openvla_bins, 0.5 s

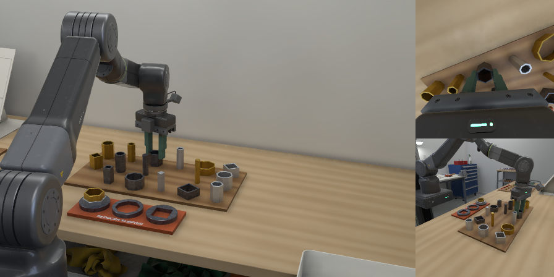R -150 41 1592, -3 93 37, 84 23 -50, 35. Base. Camera 1476, 3 -93 -37

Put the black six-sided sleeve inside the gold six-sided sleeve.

118 88 88 128 122 126 59 128 128 128
